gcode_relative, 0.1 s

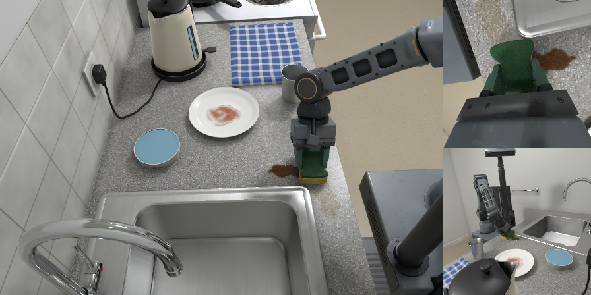R 148 359 26, -46 0 -89, 2 100 -1, 49. Camera -361 537 724, 63 4 -78, 0 -100 -6

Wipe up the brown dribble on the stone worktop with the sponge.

G91 G1 X0.4 Y12.4 Z0.1 A0.0 B0.0 C0.0 S46.6
